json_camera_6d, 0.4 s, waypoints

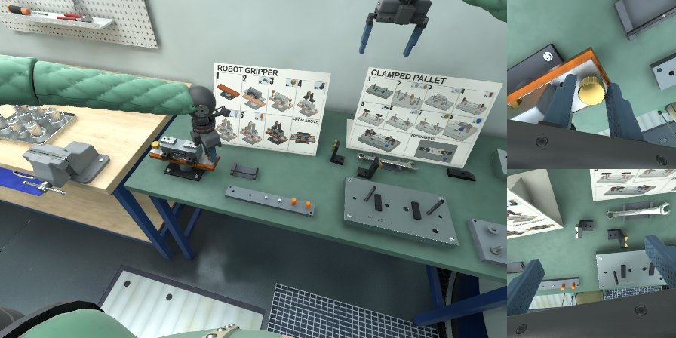R 368 -335 665, 0 65 76, 99 11 -10, 110. L -146 -48 809, 0 64 77, 53 65 -54, 33. Base. Head 8 49. Camera 1541, 0 -64 -77
{"right": {"position": [0.368, -0.335, 0.665], "rotation": [0.148, -0.756, 0.638, 0.989, 0.111, -0.097], "gripper": 0.110}, "left": {"position": [-0.146, -0.048, 0.809], "rotation": [0.845, -0.412, 0.340, 0.535, 0.647, -0.544], "gripper": 0.033}, "base": [0.000, 0.000, 0.000], "head": [0.148, 0.861]}

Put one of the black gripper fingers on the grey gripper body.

{"right": {"position": [0.368, -0.335, 0.665], "rotation": [0.148, -0.756, 0.637, 0.989, 0.112, -0.097], "gripper": 0.110}, "left": {"position": [-0.146, -0.048, 0.808], "rotation": [0.112, -0.761, 0.639, 0.994, 0.085, -0.074], "gripper": 0.033}, "base": [0.000, 0.000, 0.000], "head": [0.148, 0.860]}
